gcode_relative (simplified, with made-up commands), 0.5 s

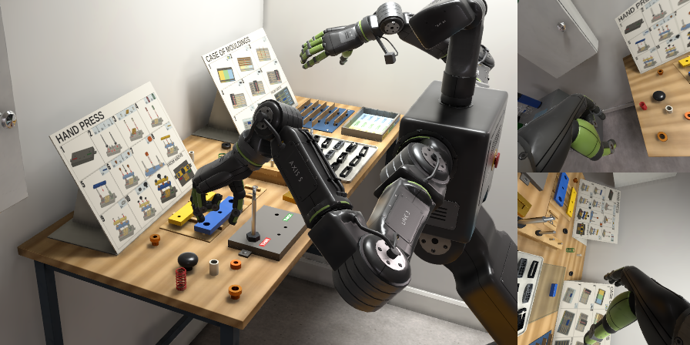R 439 -366 302, 57 -44 -70, 64 76 5, 96, tips 15 -12 123, 21 106 124, 4 106 125, -13 107 122, -28 104 102. L 341 419 232, 0 -1 -100, -94 -34 0, 26, tips 15 -18 124, 15 -75 125, 6 -43 74, -10 -40 66, -22 -39 60. Base. Camera -176 1340 828, 39 -81 -43, -90 -44 2

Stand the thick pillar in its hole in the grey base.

T1 G91 G1 X-41.7 Y37.2 Z-13.2 A21.6 B21.1 C-7.1 S96.0
T2 G91 G1 X0.4 Y0.0 Z-0.1 A0.0 B0.0 C0.0 S26.0
